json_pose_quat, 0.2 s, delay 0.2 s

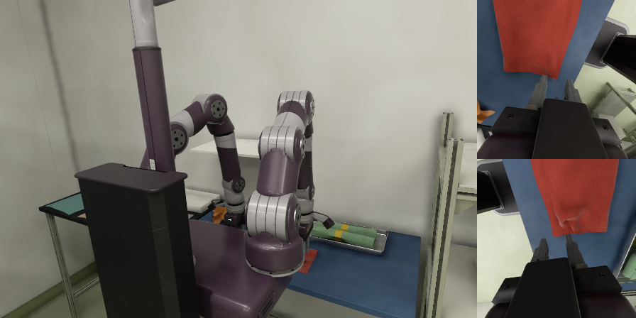R 370 -143 889, 1 1 -100, 100 8 1, 36. L 347 93 888, 0 0 -100, -99 -11 0, 37. Base. Camera -503 -461 1480, 82 51 -27, 51 -86 -6
{"right": {"position": [0.370, -0.143, 0.889], "rotation": [0.000, 0.678, 0.735, 0.006], "gripper": 0.036}, "left": {"position": [0.347, 0.093, 0.888], "rotation": [0.003, -0.743, 0.669, 0.000], "gripper": 0.037}, "base": [0.000, 0.000, 0.000]}

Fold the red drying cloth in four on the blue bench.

{"left": {"position": [0.348, 0.093, 0.888], "rotation": [0.002, -0.740, 0.672, 0.000]}}
